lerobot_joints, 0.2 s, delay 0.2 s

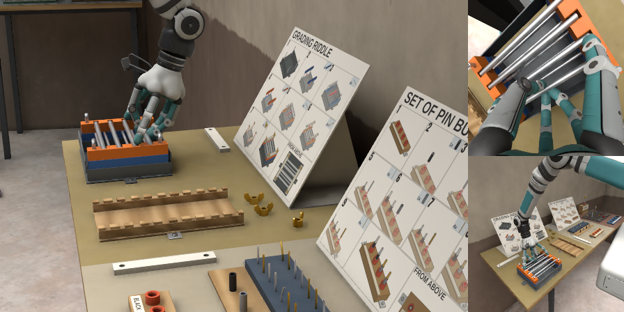R joints -2 61 84 5 56 6, 560 35 69, -37 6 -93, 92 -13 -37, 8, tips 0 -12 147, 90 -30 145, 7 9 147, -7 10 147, -89 -29 144. Torso joints 861. Base. Camera 146 -1547 578, 34 88 -33, 93 -37 -1
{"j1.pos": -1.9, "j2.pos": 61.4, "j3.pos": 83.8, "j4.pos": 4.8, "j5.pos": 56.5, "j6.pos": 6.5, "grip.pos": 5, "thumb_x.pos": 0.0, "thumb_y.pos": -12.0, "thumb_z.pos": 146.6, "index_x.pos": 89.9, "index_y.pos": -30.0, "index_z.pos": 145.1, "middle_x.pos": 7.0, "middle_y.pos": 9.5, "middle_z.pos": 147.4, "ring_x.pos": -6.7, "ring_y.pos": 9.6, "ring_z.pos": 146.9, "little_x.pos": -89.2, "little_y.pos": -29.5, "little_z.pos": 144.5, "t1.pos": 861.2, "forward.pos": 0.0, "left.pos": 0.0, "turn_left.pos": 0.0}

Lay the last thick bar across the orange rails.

{"j1.pos": -1.9, "j2.pos": 61.3, "j3.pos": 84.0, "j4.pos": 4.9, "j5.pos": 56.1, "j6.pos": 6.3, "grip.pos": 5, "thumb_x.pos": 0.0, "thumb_y.pos": -13.2, "thumb_z.pos": 146.8, "index_x.pos": 89.5, "index_y.pos": -29.5, "index_z.pos": 145.4, "middle_x.pos": 7.1, "middle_y.pos": 10.5, "middle_z.pos": 147.4, "ring_x.pos": -6.7, "ring_y.pos": 10.7, "ring_z.pos": 147.0, "little_x.pos": -88.2, "little_y.pos": -29.5, "little_z.pos": 144.5, "t1.pos": 861.1, "forward.pos": 0.0, "left.pos": 0.0, "turn_left.pos": 0.0}
